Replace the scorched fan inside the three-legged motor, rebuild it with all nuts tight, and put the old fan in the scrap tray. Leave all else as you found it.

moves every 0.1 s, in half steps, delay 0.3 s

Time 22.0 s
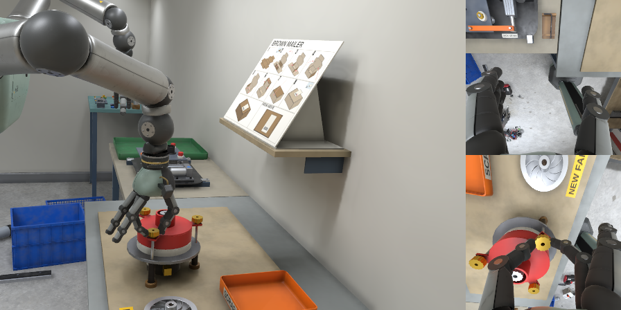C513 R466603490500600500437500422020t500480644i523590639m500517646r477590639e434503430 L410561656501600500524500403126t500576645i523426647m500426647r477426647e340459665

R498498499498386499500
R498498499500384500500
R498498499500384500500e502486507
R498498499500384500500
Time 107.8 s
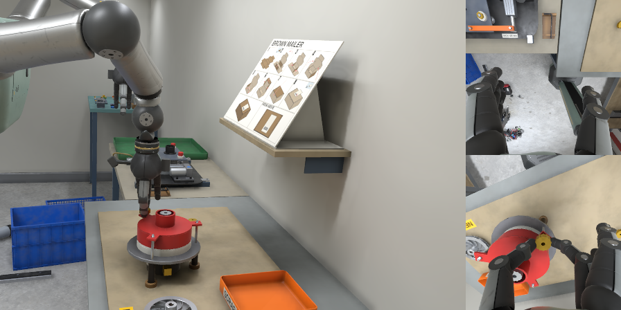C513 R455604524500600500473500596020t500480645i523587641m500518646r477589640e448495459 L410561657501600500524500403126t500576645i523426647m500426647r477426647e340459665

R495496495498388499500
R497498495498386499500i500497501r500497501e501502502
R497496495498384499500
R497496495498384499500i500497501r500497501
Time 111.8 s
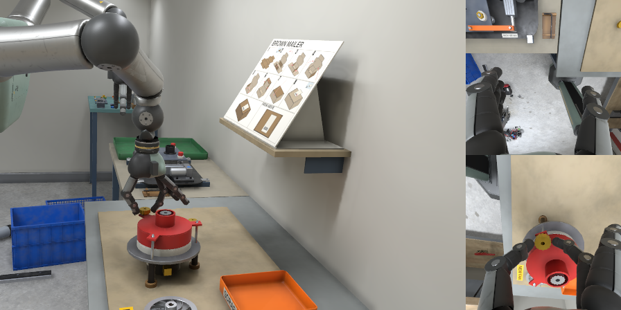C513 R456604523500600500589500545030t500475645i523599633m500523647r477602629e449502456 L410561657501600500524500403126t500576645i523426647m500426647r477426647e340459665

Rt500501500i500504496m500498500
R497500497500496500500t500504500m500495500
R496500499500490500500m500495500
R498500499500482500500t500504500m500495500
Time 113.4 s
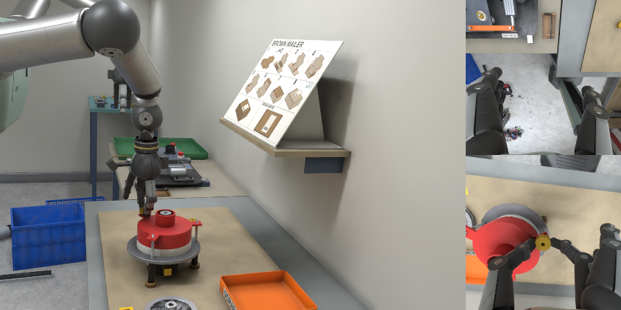C513 R455604524500600500426500567020t500479644i523588640m500517646r477589640e448495459 L410561657501600500524500403126t500576645i523426647m500426647r477426647e340459665

R499496498499380502500i500493504r500495503e497482510
R499498498500382500500i500494503m500477490r500495503e499498502
R497496497500382500500
R499496498498382499500
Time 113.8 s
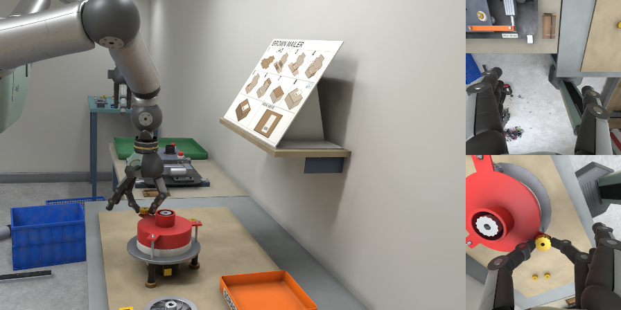C513 R455604523499600500401499484020t500479644i523581644m500517646r477585642e448491461 L410561657501600500524500403126t500576645i523426647m500426647r477426647e340459665

R499498498498382499500e502504501
R499498498500382500500
R499498498500390500500
R499496498500432500500
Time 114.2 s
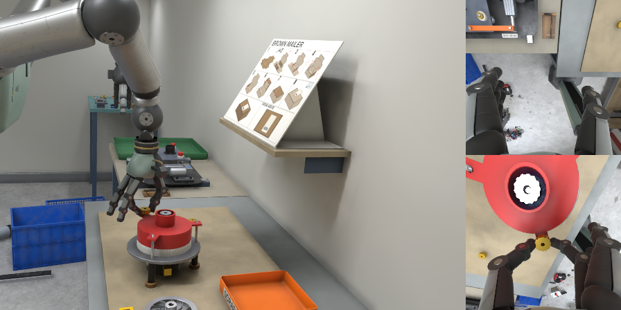C513 R455604523500600499441499419020t500479644i523578645m500517646r477582644e448491461 L410561657501600500524500403126t500576645i523426647m500426647r477426647e340459665

R499498498500474500500
hold
hold
R499498498500504500500t500512496m500482494
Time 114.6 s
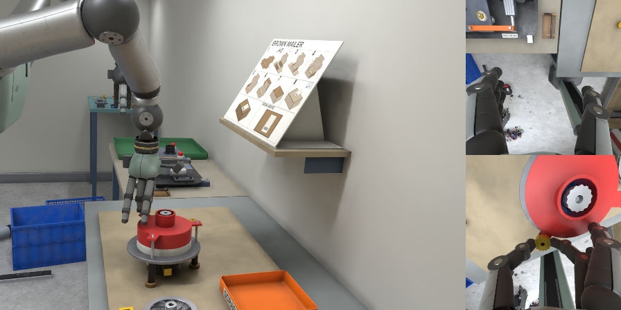C513 R455604523500600500490500400020t500479644i523578645m500517646r477582644e448490462 L410561657501600500524500403126t500576645i523426647m500426647r477426647e340459665

R499498498500510500500t500504499m500494498
R497498497500522500500t500499500m500501500
R497498497501538498500
R499498498501570498500t500499500
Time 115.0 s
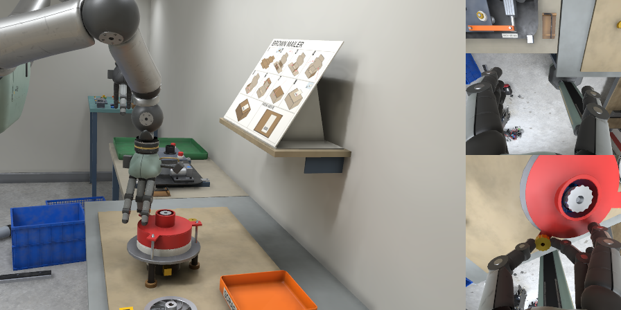C513 R455604523500600500485499401022t500479645i523578645m500518647r477582644e448490462 L410561657501600500524500403126t500576645i523426647m500426647r477426647e340459665

R499498498502600501500m500501500
R498500499502614501500t500498500m500502500e504518493
R498500499500616500500
R498498499501618498500
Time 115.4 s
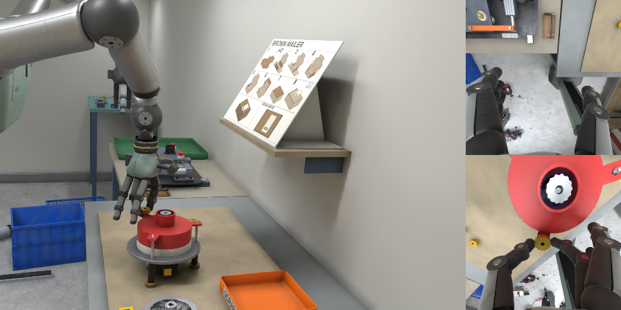C513 R455603523500600500440500420025t500477645i523578645m500519647r477582644e448494460 L410561657501600500524500403126t500576645i523426647m500426647r477426647e340459665

R497498497501616498500i500503499m500501500r500503499e502516494
R496498499502616501500i500513493m500502500r500511493
R498498499502618501500i500516490r500514490e502514494
R501500498500618500500i500517489r500511492
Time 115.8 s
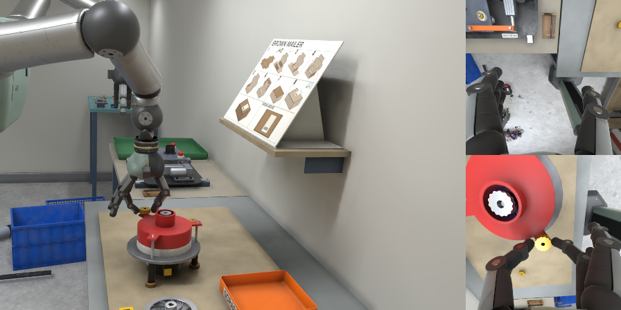C513 R455604523500600500400500495028t500475645i523579645m500521647r477583644e449497458 L410561657501600500524500403126t500576645i523426647m500426647r477426647e340459665

R500500500501618498500i500513491
R498500499501618498500i500508494r500507495e502516499
R499498498502618501500i500504497
R499498498502618501500r500504496
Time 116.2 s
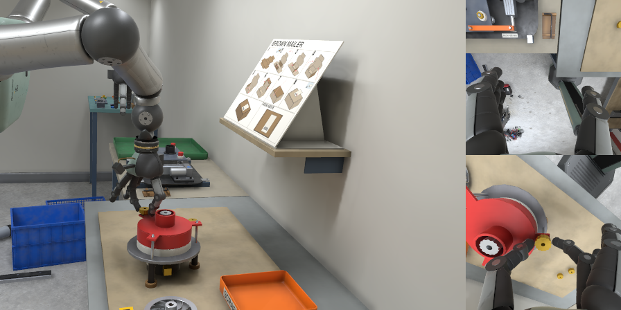C513 R455604524500600500432500574030t500475645i523599633m500523647r477595636e449501457 L410561657501600500524500403126t500576645i523426647m500426647r477426647e340459665

R499498498500616500500r500505495e501494504
R501500498501618498500i500502498e501488511
R500498500501618498500
R498498499502616501500e501510498
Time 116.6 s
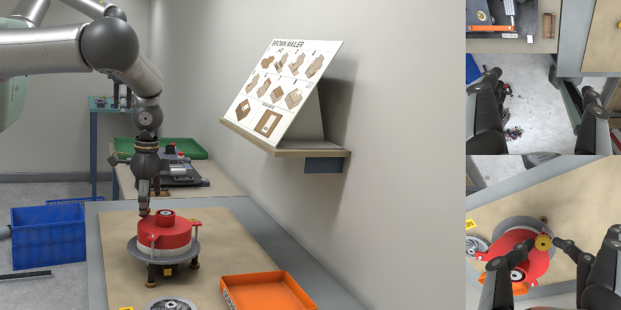C513 R455604523500600500515500599030t500475645i523601631m500523647r477599632e449502456 L410561657501600500524500403126t500576645i523426647m500426647r477426647e340459665

R499498498502610501500i500503497
R499498496501570498500
R497500497
hold
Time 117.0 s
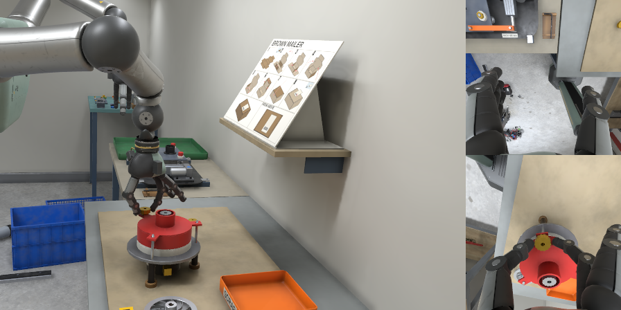C513 R456603524500600500585500553030t500475645i523601631m500523647r477602629e449504456 L410561657501600500524500403126t500576645i523426647m500426647r477426647e340459665

hold
R499498498500496500500t500502500i500502498m500498500
R501498498500490500500t500505500m500495500
R501498498500482500500m500495500
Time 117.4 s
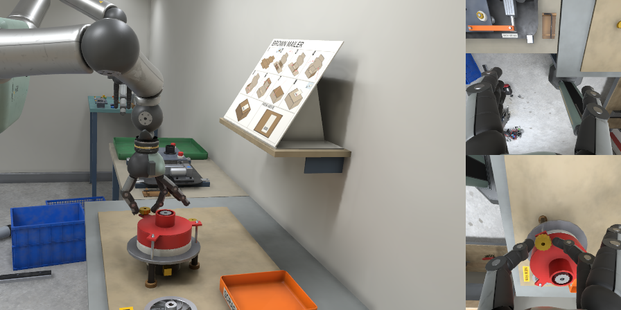C513 R455604524500600500590500544030t500475645i523601631m500523647r477602629e449504456 L410561657501600500524500403126t500576645i523426647m500426647r477426647e340459665

R498498499500470500500t500502500m500495500
R498498499500436500500t500503499m500495498r500500501
R498498499500400500500t500509497i500500499m500487495r500498502e500486508
R498498499499386502500t500515494i500497503m500479490r500494505
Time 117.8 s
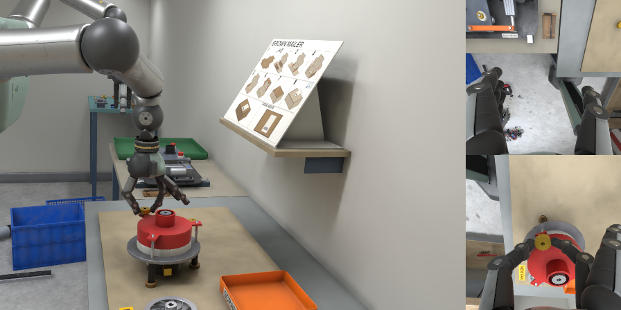C513 R456603524500600500579500561024t500478645i523600632m500519647r477602629e449504456 L410561657501600500524500403126t500576645i523426647m500426647r477426647e340459665

R496498499499382502500t500516494i500494505m500478490r500494505e500482508
R497498497500382500500t500516494i500494504m500478491r500494505
R497498497500380500500i500494504m500478491r500494505
R497498497498382499500i500495503r500493505e499482510
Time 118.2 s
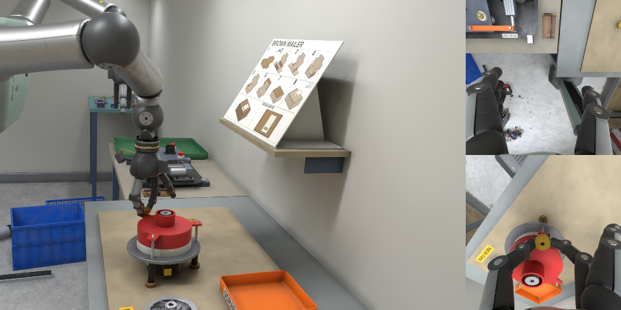C513 R455604524500600500518500598020t500479645i523596635m500517646r477598633e449501457 L410561657501600500524500403126t500576645i523426647m500426647r477426647e340459665

R497498497498382499500i500493504r500493504
R497498497500382500500i500493504m500477490r500493504e497478510
R499498498499384502500i500493504r500493504
R497496497498382499500i500494503r500493504
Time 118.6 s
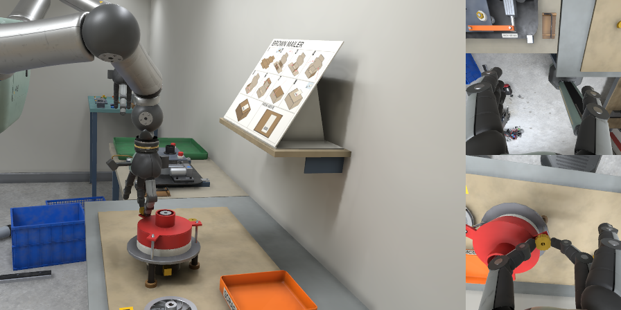C513 R455604524500600500433500575020t500480644i523589640m500517646r477590639e449497459 L410561657501600500524500403126t500576645i523426647m500426647r477426647e340459665

R497498497498382499500i500495502r500493504
R499498498500382500500r500494503e497482510
R499496496500382500500i500497501r500495502
R499496496500384500500
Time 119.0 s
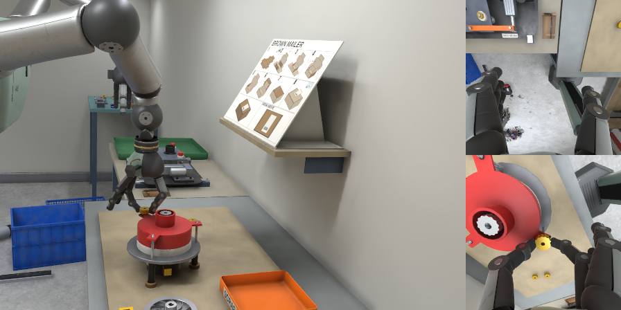C513 R455604524500600499400500495020t500480644i523581644m500517646r477582643e448493460 L410561657501600500524500403126t500576645i523426647m500426647r477426647e340459665

R499498496498382499500e502504501
R501498498498382499500
R501498496500390500500
R499496498500432500500
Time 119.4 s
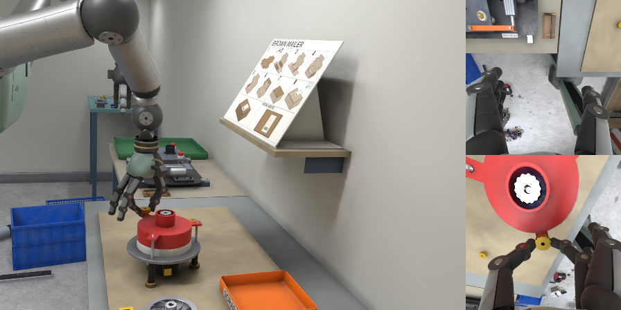C513 R455603523500600500441500419020t500480645i523578645m500517646r477577645e448491461 L410561657501600500524500403126t500576645i523426647m500426647r477426647e340459665

R499496498
hold
hold
R499498498502504501500t500512496m500483493
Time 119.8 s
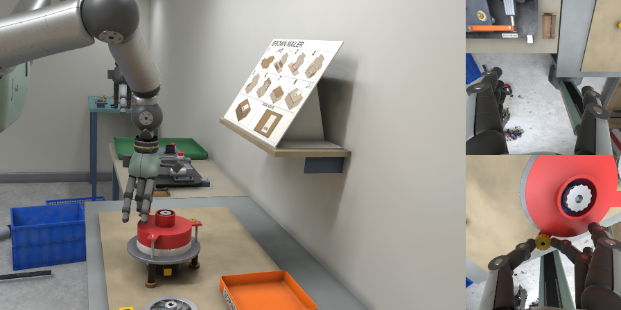C513 R455603523500600499490499401020t500480645i523578645m500517646r477577645e448490462 L410561657501600500524500403126t500576645i523426647m500426647r477426647e340459665

R499498498502510501500t500504499m500494498
R499498498500520500500t500499500m500501500
R499498498500536500500
R499498498501570498500t500499500e501506496
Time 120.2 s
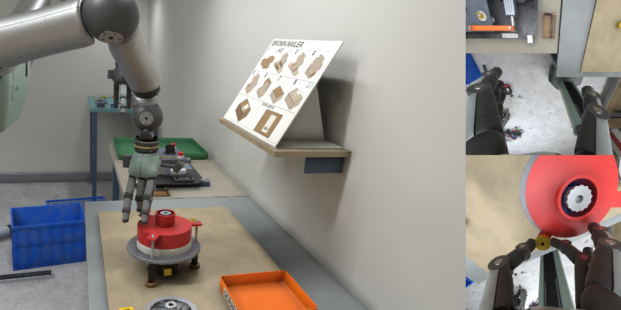C513 R455603523500600500486500401021t500479645i523578645m500518646r477577645e448490461 L410561657501600500524500403126t500576645i523426647m500426647r477426647e340459665

R499498498501602498500m500501500
R496498499500614500500t500498500m500502500
R496500499502618501500e504518495
R498500499502618499500
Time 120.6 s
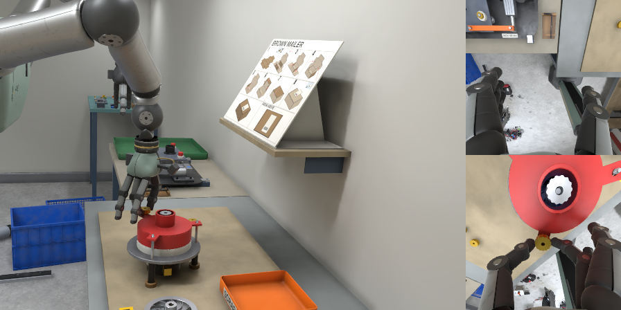C513 R455603523500600500441500419025t500477645i523578645m500520646r477577645e448492460 L410561657501600500524500403126t500576645i523426647m500426647r477426647e340459665

R498500499501618498500i500505498r500505498
R499500498500616500500i500514492m500501500r500515492e503518497
R498498499502618501500i500517491r500517491
R498498499502618501500i500516490m500501500r500515490
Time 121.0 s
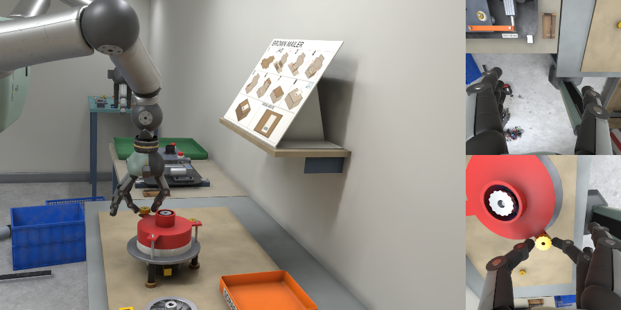C513 R455603524500600500400500495028t500476645i523579644m500521646r477578645e448496459 L410561657501600500524500403126t500576645i523426647m500426647r477426647e340459665

R499498498500618500500i500511492m500501500r500511492e502514499
R498500499500616500500i500507494r500504496
R500498500501616498500r500507494
R501498498501618498500i500504496e502512494
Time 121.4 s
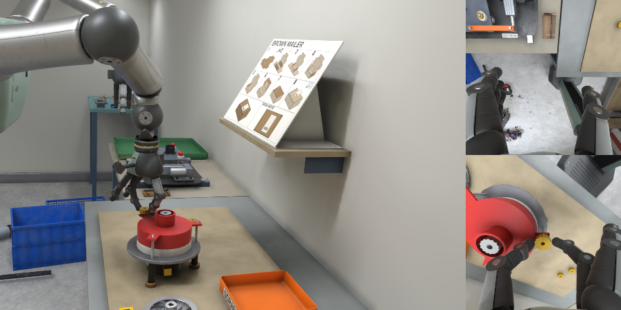C513 R455603524500600500433500574029t500476645i523599633m500522646r477596635e449500457 L410561657501600500524500403126t500576645i523426647m500426647r477426647e340459665

R499498498502618499500r500503497e500504500
R499500498502620501500e500494506
R499500498502618501500i500502498
R499498498501618498500e501506496
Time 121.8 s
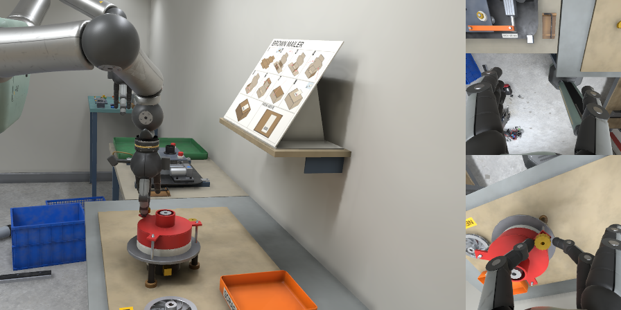C513 R456603524500600500515500599029t500476645i523599632m500523647r477602629e449502456 L410561657501600500524500403126t500576645i523426647m500426647r477426647e340459665

R499498498500608500500
R499498498500568500500
R499500498500524500500i500503498
hold
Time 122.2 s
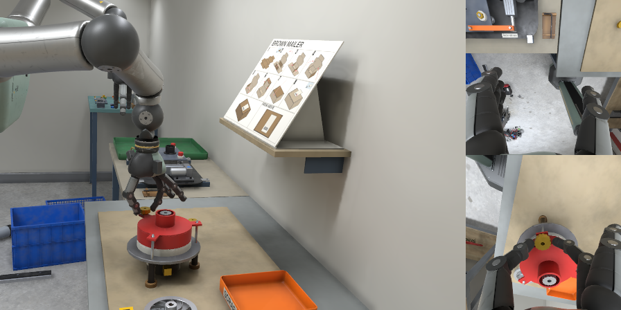C513 R456603524500600499588501548029t500476645i523598633m500523647r477602629e449503456 L410561657501600500524500403126t500576645i523426647m500426647r477426647e340459665

Ri500504496
Rt500502500m500498500
R496498499501496498500t500505500m500495500
R496498499501490498500t500505500
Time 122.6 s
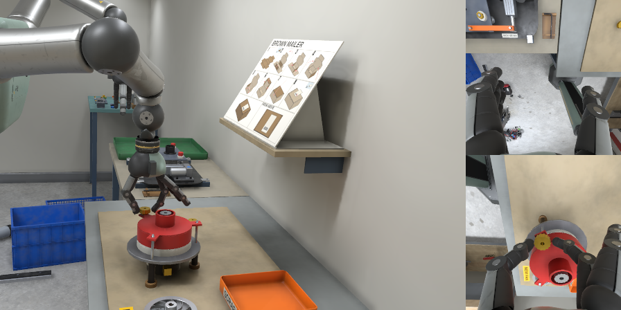C513 R456603524500600499590501543029t500476645i523600631m500523647r477602629e449504456 L410561657501600500524500403126t500576645i523426647m500426647r477426647e340459665

R498498499500482500500t500505500m500495500
R498500499500470500500t500503499m500496499
R498500499500436500500t500509497i500497503m500487495r500497503e500488506
R498498499499402502500t500515494i500494505m500479491r500495504
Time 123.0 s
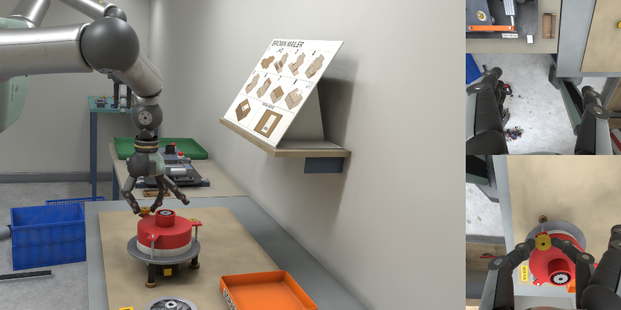C513 R455603524500600499586500550023t500478645i523602629m500520647r477602629e449504456 L410561657501600500524500403126t500576645i523426647m500426647r477426647e340459665

R498498499499386502500t500516493i500494505m500476489r500494505
R498498499500382500500t500517493i500494505r500494505e498484506
R498498499500380500500i500494505m500477490r500494505
R496498499500380500500i500493505r500493505e498480506
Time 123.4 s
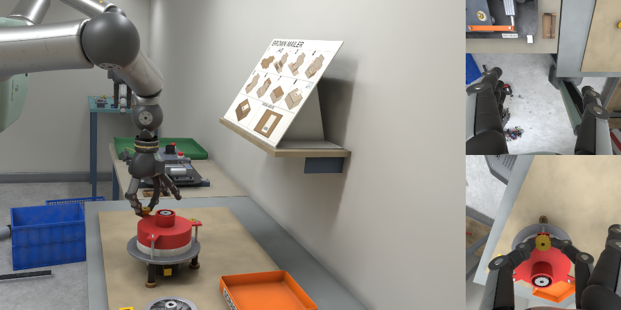C513 R455603524500600500529501596020t500480645i523597634m500518646r477597633e449501457 L410561657501600500524500403126t500576645i523426647m500426647r477426647e340459665

R498498499500380500500i500493504r500493504
R498498499498382499500i500493504r500493504
R496496499498382499500i500493504r500493504e499482512
R496498499500384500500i500493504r500493504
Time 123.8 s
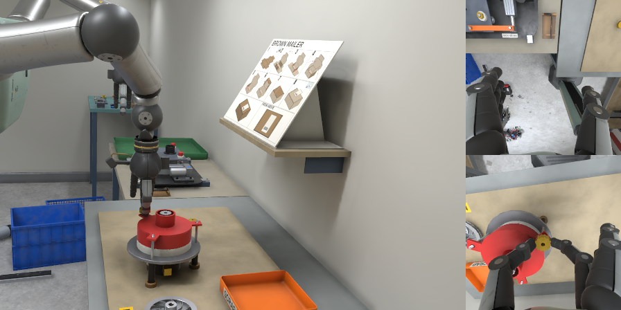C513 R455603524500600500452500588020t500480645i523590639m500518646r477590639e449497458 L410561657501600500524500403126t500576645i523426647m500426647r477426647e340459665

R496498499499382502500i500493504r500493504e498480508
R496496499498382501500
R496498499498380499500i500497501r500496502
R496498499500380500500e497482510
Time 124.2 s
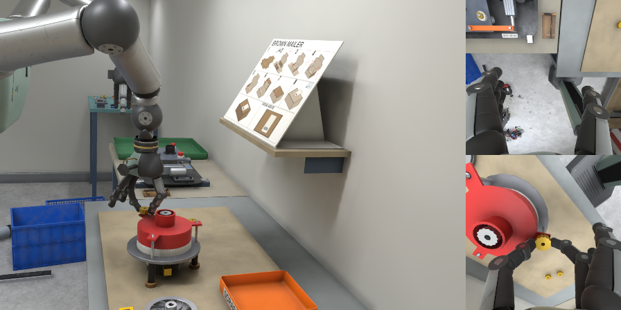C513 R455603523500600500400500508020t500480645i523581644m500518646r477581644e448493460 L410561656501600500524500403126t500576645i523426647m500426647r477426647e340459665

R496496499500380500500e499498502
R497496497500380500500i500499500r500499500
R499498498500382500500
R498498499498390499500e502504499
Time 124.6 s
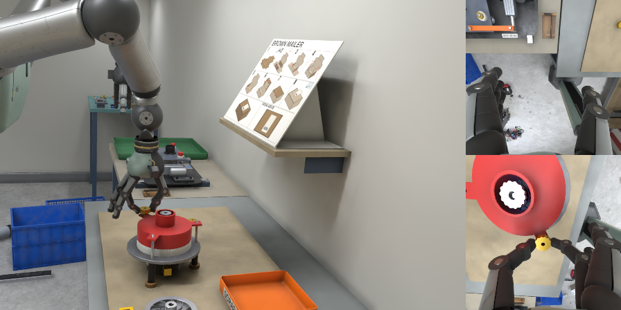C513 R455603523500600500425500434020t500480645i523579645m500518646r477579645e448491461 L410561657501600500524500403126t500576645i523426647m500426647r477426647e340459665

R496498499498432499500
R497498497500474500500
hold
hold
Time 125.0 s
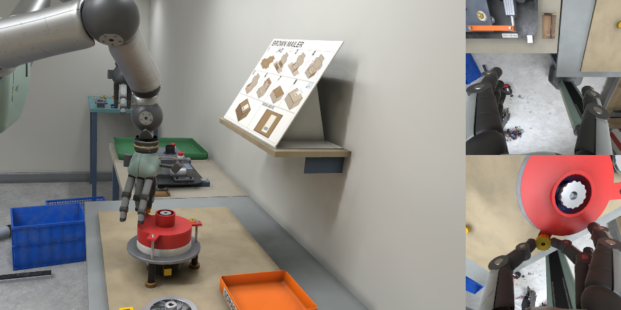C513 R455603523500600500488500401020t500480645i523578645m500518646r477578645e448491461 L410561657501600500524500403126t500576645i523426647m500426647r477426647e340459665

R497498497500504500500t500512496m500482494
R499498498500510500500t500504499m500494498
R499498498500522500500t500499500m500500499
R497498497500538500500m500501500
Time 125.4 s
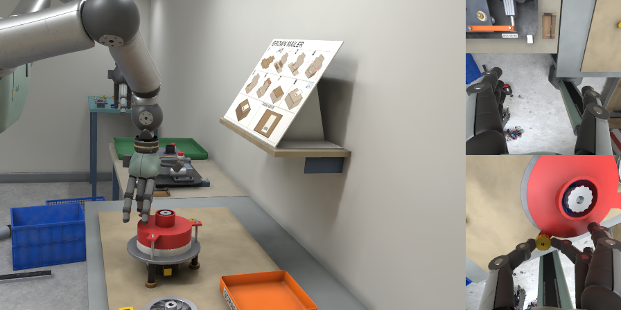C513 R455603523500600500489500401020t500480645i523578645m500518646r477578645e448491461 L410561657501600500524500403126t500576645i523426647m500426647r477426647e340459665

R497498497502570501500t500499500
R498498499502600499500m500501500
R499500498501614498500t500498500i500502499m500502500r500502499
R499500498500618500500e504516495
